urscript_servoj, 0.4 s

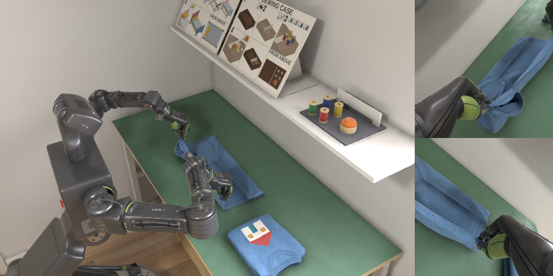R joints 98 42 -101 118 55 -74 82, 491 -128 76, 1 0 -100, 100 0 1, 0, tips 15 42 124, 22 55 127, 3 52 125, -12 48 122, -28 49 110. L joints 83 62 -71 118 70 -74 40, 479 220 140, 0 0 -100, -96 29 0, 0, tips 13 -43 124, 22 -53 126, 3 -45 123, -12 -47 122, -27 -49 110. Torso joints 302. Base. Camera -30 -1229 1239, 32 74 -59, 90 -44 -6
servoj([1.7019, 0.7414, -1.7585, 2.0514, 0.9562, -1.2977, 1.4399]) # right
rq_move(255) # right
set_thumb([0.015, 0.042, 0.124]) # right
set_index([0.022, 0.055, 0.127]) # right
set_middle([0.003, 0.052, 0.125]) # right
set_ring([-0.012, 0.048, 0.122]) # right
set_little([-0.028, 0.049, 0.110]) # right
servoj([1.4572, 1.0753, -1.2353, 2.0610, 1.2221, -1.3000, 0.6995]) # left
rq_move(255) # left
set_thumb([0.013, -0.043, 0.124]) # left
set_index([0.022, -0.053, 0.126]) # left
set_middle([0.003, -0.045, 0.123]) # left
set_ring([-0.012, -0.047, 0.122]) # left
set_little([-0.027, -0.049, 0.110]) # left
set_torso([0.302])
set_base([0.000, 0.000, 0.0000])

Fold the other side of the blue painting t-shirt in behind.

servoj([1.6819, 0.7119, -1.7522, 1.9537, 0.9587, -1.2572, 1.3861]) # right
set_thumb([0.020, 0.077, 0.105]) # right
set_index([0.019, 0.031, 0.115]) # right
set_middle([0.005, 0.042, 0.120]) # right
servoj([1.4435, 0.9485, -1.2505, 1.8540, 1.1566, -1.2872, 0.6733]) # left
set_thumb([0.020, -0.078, 0.104]) # left
set_index([0.019, -0.028, 0.114]) # left
set_middle([0.005, -0.039, 0.120]) # left
set_ring([-0.012, -0.048, 0.122]) # left
set_little([-0.027, -0.049, 0.109]) # left
set_base([0.000, 0.000, -0.0001])
